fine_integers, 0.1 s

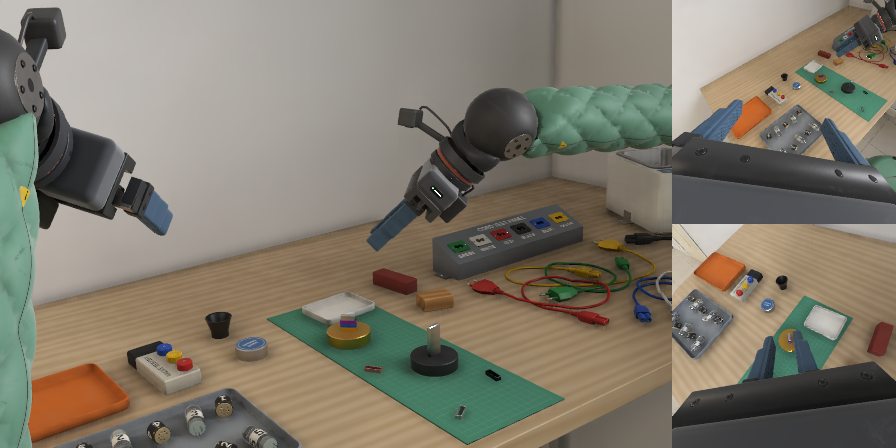R 789 -33 153, 60 42 -68, 57 -82 0, 26. L 712 392 310, 58 -62 -53, -81 -51 -29, 110. Camera 111 687 467, 70 -66 -29, -70 -71 -5
78910,-3340,15301,-25541,-8055,-11148,2593,71175,39151,30973,21335,-14137,13850,11000

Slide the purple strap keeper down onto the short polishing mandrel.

done
